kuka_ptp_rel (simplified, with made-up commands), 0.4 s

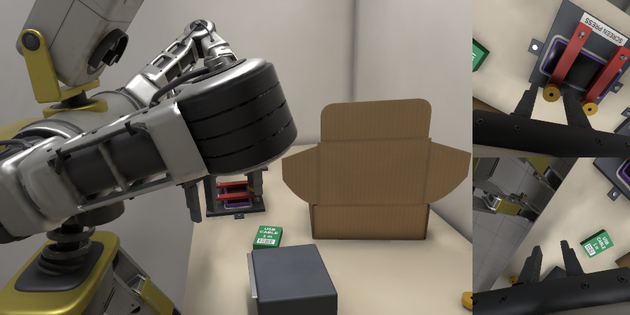R joints 108 18 -91 130 -74 83 -31, 241 -20 112, 0 0 -100, 62 79 0, 32. L joints -47 138 40 128 105 -58 83, 342 191 53, 0 0 -100, -27 96 0, 42. Torso joints 362. Base. Camera 333 -579 423, -4 94 -35, 100 1 -9

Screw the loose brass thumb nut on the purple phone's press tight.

R: PTP_REL {A1 0.02, A2 0.06, A3 0.04, A4 0.05, A5 0.03, A6 0.01, A7 0.00}
L: PTP_REL {A1 0.89, A2 0.95, A3 -1.04, A4 -0.32, A5 1.16, A6 0.67, A7 45.65}
